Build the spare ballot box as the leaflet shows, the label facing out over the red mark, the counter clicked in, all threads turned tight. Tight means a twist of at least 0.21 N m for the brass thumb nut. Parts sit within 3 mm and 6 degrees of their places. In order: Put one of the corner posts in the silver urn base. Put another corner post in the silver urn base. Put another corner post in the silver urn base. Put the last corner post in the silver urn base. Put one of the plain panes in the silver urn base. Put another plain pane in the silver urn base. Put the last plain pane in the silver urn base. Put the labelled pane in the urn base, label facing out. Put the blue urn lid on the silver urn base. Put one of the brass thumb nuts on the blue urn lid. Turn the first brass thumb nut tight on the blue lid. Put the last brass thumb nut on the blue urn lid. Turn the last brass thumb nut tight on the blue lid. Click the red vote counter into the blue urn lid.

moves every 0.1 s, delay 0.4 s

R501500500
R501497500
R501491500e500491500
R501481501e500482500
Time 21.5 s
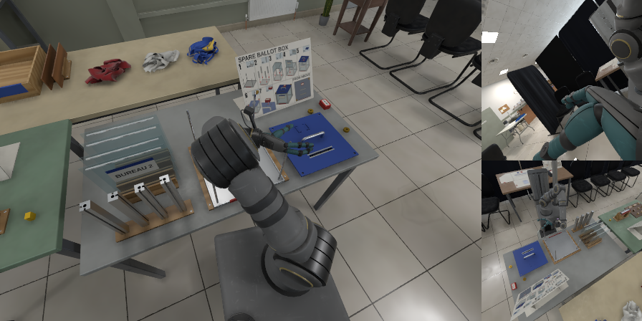C556 R542614348591504540541489409081t513490603i518589604m503590605e494565295 E488555

R501473501e501474500
R501469501e502472499
R501471500e502473499
R501474500e500474499
R500477500e499476501
R500481501e497478502
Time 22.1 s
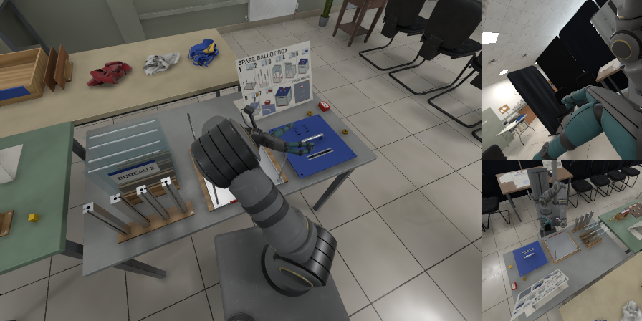C556 R542613348591504540541489409081t513490603i518589604m503590605e494564295 E488555

Re497486502
R501496500
hold
R501499500
hold
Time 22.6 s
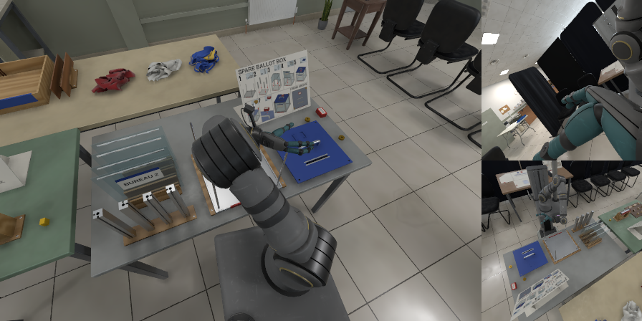C556 R542613348591504540541489409081t513490603i518589604m503590605e494564295 E488555

hold
E502500
E516501
E537502
E552502
E548502
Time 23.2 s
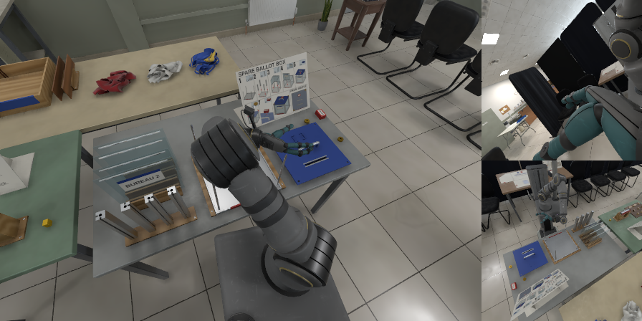C556 R542614348591504540540489409081t513490603i518589604m503590605e494565295 E488555

hold
hold
hold
hold
hold
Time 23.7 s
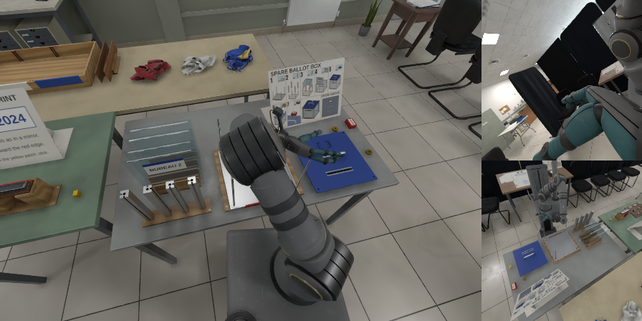C556 R563613338597504523523489403081t513490603i518589604m503590605e505565296 E498556

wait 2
R501501501501499501500
R499504505504497502500
R496511511509492506500
R490520520516487510500
R482528529524481516500e497495490
R471535538532478522500e496494487
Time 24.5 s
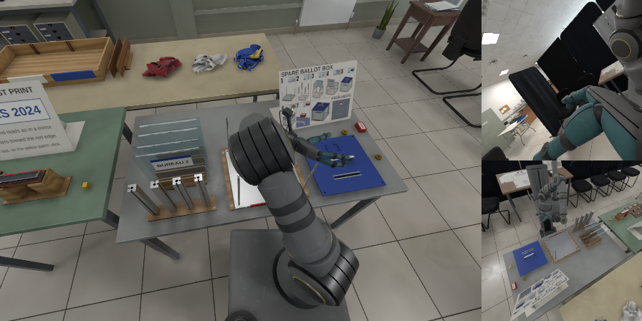C556 R566614336598504521521490403081t513490603i518589604m503590605e508565295 E500556

R456540544538476530500e497491483
R436542547544477538500e499489480
R411541545549481547500e499487476
R385537535552488558500e500486472
R365529518549497568500e502485469
